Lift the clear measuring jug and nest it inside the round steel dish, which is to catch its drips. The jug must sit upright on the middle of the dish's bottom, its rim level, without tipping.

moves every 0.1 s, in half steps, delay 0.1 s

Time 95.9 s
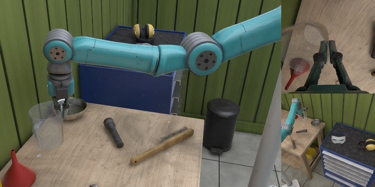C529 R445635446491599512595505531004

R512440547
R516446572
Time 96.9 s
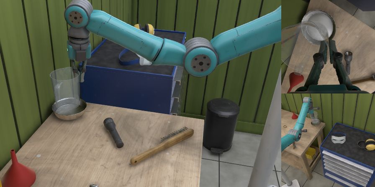C529 R452624486491599512595505532004

hold
hold
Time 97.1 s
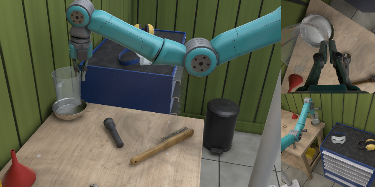C529 R452624488491599512595505531004

hold
R502496500
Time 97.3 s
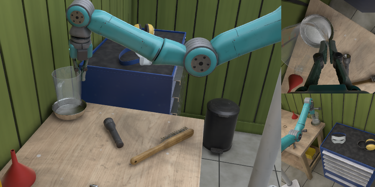C529 R452624488491599512595505531004

hold
R502502500
R502510498
R502518498
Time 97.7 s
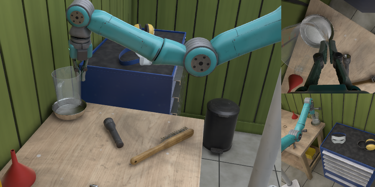C529 R452625488491599512595505531004

R502524500
R502526500
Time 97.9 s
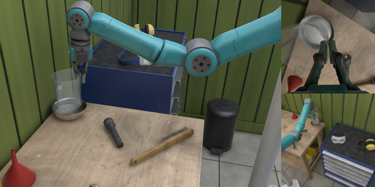C529 R452627488491599512595504531004

R502522500
R502514500
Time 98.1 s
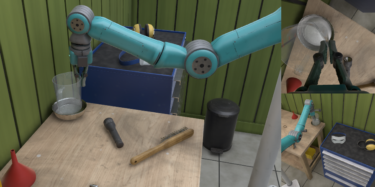C529 R452631488491599512595504531004

R504506501
R504502499
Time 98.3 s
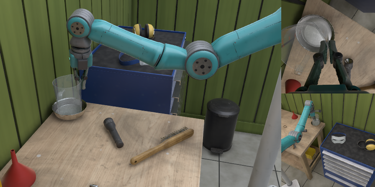C529 R452633488491599512595505532004

R502498498
hold
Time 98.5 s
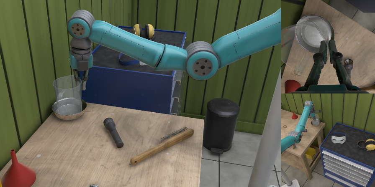C529 R452633488491599512595505531004

hold
R504498501500500500526
hold
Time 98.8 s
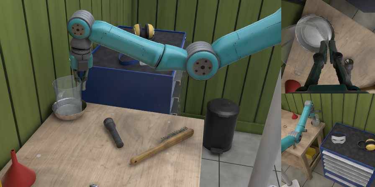C529 R452633488491599512595505531004

hold
hold
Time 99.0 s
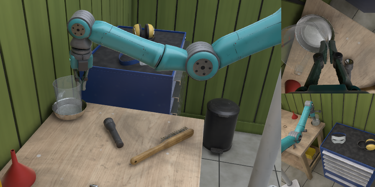C529 R452633488491599512595505531004

hold
hold
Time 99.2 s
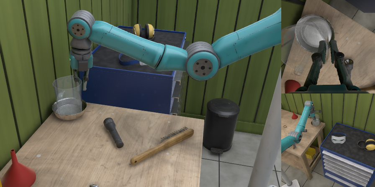C529 R452634488491599512595505531016

hold
hold
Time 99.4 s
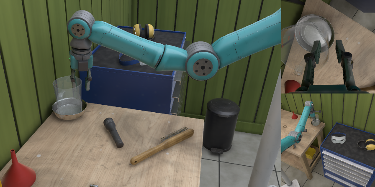C529 R452634488491599512595505531032

R502490498
R502482498
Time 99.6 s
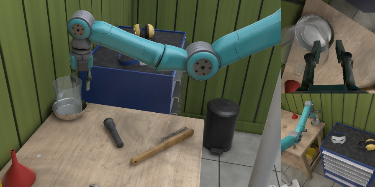C529 R452633488491599512595505531032

R505468495500500500540
R506448489500500500540
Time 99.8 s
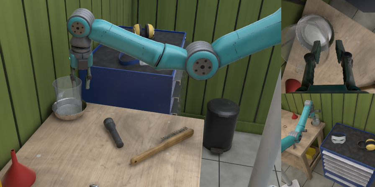C529 R452631487491599512595505531032

R507436483500500500540
R510436477500500500540
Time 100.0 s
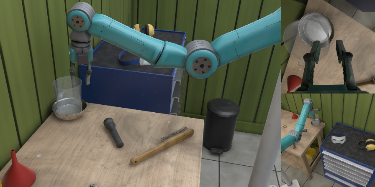C529 R453625486491599512595505531040

R510448479500500500540
R507464485500500500530
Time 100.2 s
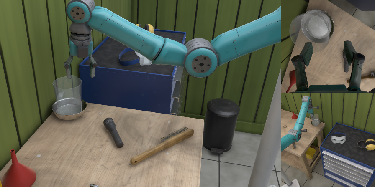C529 R454619483491599512595505532072

R506480491
hold
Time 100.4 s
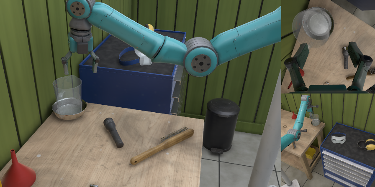C529 R454616482491599512595505532090

hold
hold
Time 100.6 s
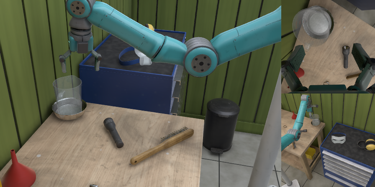C529 R454616482491599512595505532096

R502496500
hold
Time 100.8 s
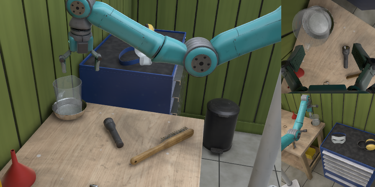C529 R454616482491599512595505532096

hold
hold
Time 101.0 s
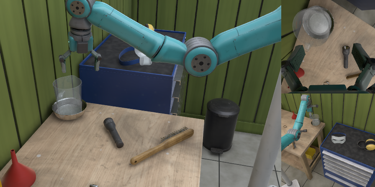C529 R454616482491599512595505532096

hold
hold
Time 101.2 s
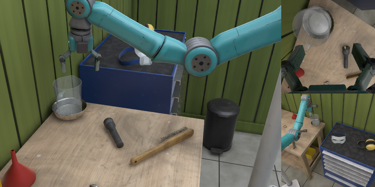C529 R454616482491599512595505532096

done
